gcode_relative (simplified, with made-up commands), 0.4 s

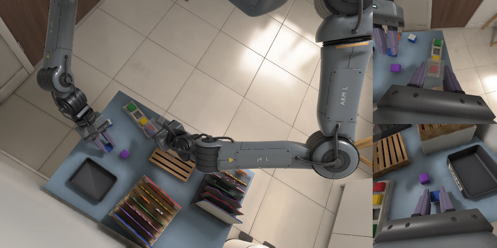R 489 -15 31, 7 69 -72, 100 -10 0, 25. L 347 69 94, -12 -67 -74, -99 17 0, 42. Base. Camera 610 190 947, -38 -5 -92, -60 77 21

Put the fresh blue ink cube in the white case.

T1 G91 G1 X-1.6 Y0.9 Z21.0 A0.0 B0.0 C0.0 S18.8
T2 G91 G1 X0.0 Y0.0 Z0.0 A0.0 B0.0 C0.0 S33.0
